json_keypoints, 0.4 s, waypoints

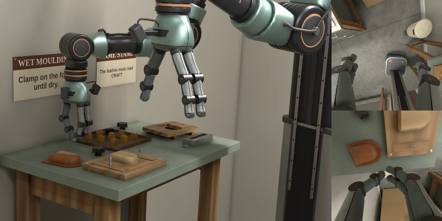R 484 -320 100, 0 0 -100, -30 95 0, 2, tips 0 -12 145, 12 6 147, -12 7 147. L 569 215 295, 0 0 -100, 0 -100 0, 126, tips 0 75 145, 12 -74 147, -12 -74 147. Base. Camera 1116 973 469, -57 -80 -20, -82 57 5
{"right": {"points": [484.0, -319.9, 219.6, 487.2, -330.3, 99.6, 480.6, -309.6, 99.6], "thumb": [0.0, -12.1, 145.4], "index": [11.5, 6.3, 147.1], "middle": [-11.5, 7.1, 147.0]}, "left": {"points": [569.2, 214.7, 414.7, 569.0, 141.7, 294.7, 569.0, 287.8, 294.8], "thumb": [0.0, 75.1, 145.4], "index": [11.5, -74.1, 146.5], "middle": [-11.5, -74.1, 146.5]}, "base": [0.0, 0.0, 0.000]}

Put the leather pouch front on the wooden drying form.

{"right": {"points": [483.9, -319.9, 219.6, 492.6, -347.5, 99.6, 475.1, -292.5, 99.6], "thumb": [0.0, -33.2, 145.5], "index": [11.5, 26.1, 146.4], "middle": [-11.5, 31.1, 146.5]}, "left": {"points": [569.2, 215.0, 414.6, 569.1, 141.9, 294.6, 569.1, 288.0, 294.7]}, "base": [-0.1, 0.0, 0.000]}
